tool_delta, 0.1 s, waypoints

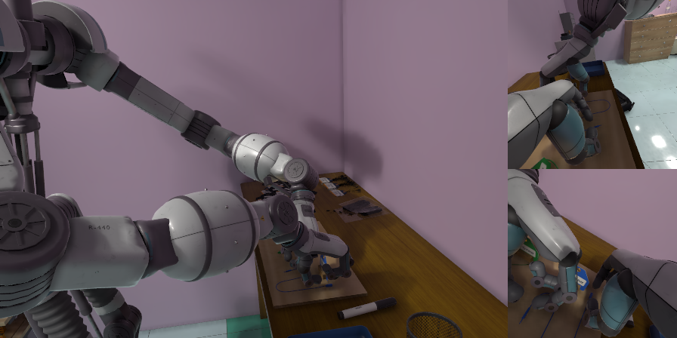R 133 511 731, 5 99 12, 98 -8 18, 11, tips 24 36 133, 26 80 135, 9 54 93. L 55 511 819, -34 92 -16, -34 4 94, 5, tips 24 -40 134, 27 -76 135, 9 -54 93. Base. Camera 535, -2 28 96, 100 8 0

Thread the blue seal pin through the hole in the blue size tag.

R498504510500500501501t500500500i500500500m500500499 L499497510506499486501t500501500i500499501m500500500 B500500500
